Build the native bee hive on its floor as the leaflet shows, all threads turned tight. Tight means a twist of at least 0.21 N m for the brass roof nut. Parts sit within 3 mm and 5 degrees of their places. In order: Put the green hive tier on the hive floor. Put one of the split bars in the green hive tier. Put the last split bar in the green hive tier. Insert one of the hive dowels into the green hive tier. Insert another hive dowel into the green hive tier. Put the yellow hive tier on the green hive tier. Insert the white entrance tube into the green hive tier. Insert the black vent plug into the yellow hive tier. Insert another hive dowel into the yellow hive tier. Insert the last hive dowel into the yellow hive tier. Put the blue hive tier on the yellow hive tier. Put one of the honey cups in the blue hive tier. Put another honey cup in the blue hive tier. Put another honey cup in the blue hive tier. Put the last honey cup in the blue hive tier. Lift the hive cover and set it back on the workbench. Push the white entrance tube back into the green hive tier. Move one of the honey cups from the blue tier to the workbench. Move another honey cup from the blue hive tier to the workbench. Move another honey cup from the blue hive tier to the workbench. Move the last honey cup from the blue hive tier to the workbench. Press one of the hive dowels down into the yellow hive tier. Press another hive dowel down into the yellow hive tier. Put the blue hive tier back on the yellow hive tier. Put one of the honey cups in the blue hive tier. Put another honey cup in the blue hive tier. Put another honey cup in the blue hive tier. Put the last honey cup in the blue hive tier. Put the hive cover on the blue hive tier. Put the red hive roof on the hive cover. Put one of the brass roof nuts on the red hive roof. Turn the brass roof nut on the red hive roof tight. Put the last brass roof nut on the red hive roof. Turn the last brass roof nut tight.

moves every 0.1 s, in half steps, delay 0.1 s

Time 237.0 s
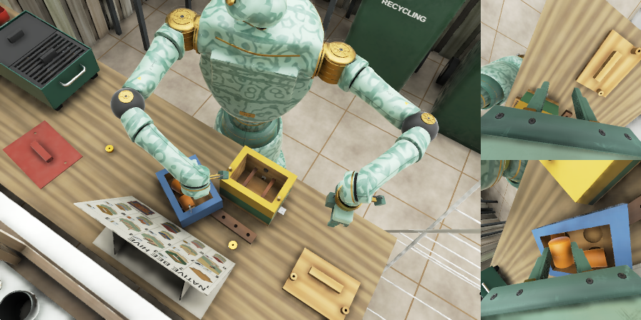C562 R485768372492590544541543419039e440709399 L590750337500600500473500404046e643702386

R495488507
hold
hold
R497486503
R487468504497502500500
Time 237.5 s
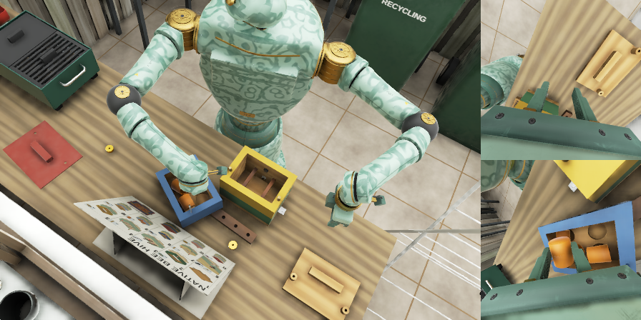C562 R484764373492589544541543419039e438707400 L590750337500600500473500404046e643702386

R464446508490508501500
R438434512484512501500
R417436518480516502500
R407446522479516500500
R398468524479516500500e412494585
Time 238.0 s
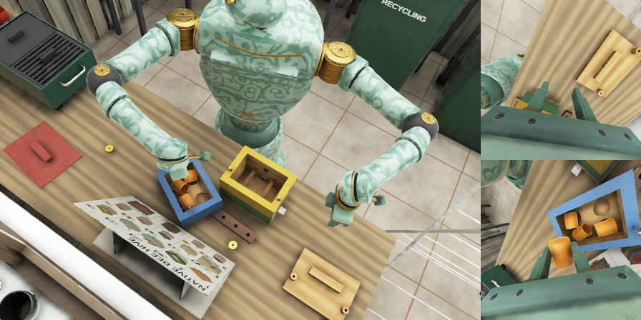C562 R470751376495594533532533411039e425698408 L590750337500600500473500404046e643702386

R395492524480518499500e419518586
R401528524480518499500e426536591
R411558521479518497500e439550587
R428580516479518497500e453560580
R443594514480518499500
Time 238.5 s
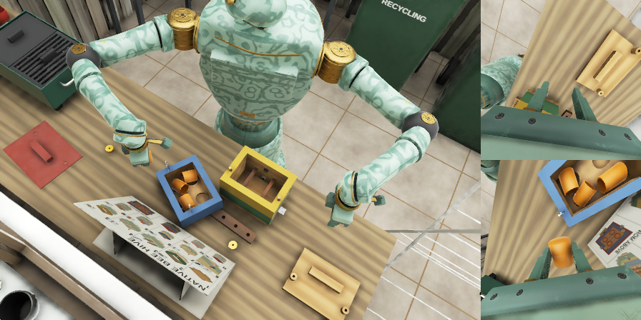C562 R445756382501599515518514403039e405703431 L590750337500600500473500404046e643702386

R451600512482516498500
R456596510482514498500
R470578508486510499500
R483558505492506500500
R493534501
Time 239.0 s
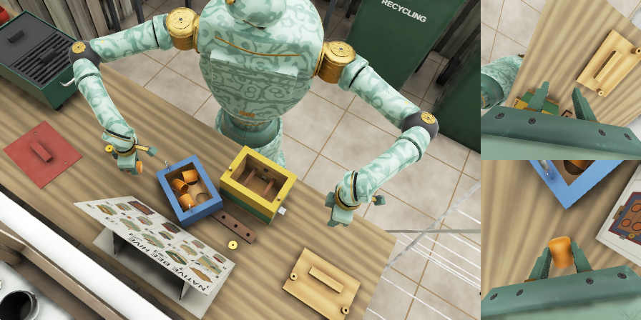C562 R434779384503600500506500400039e399716447 L590750337500600500473500404046e643702386

R499516501
hold
R501500501
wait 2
R501508501499500499500
R503518500
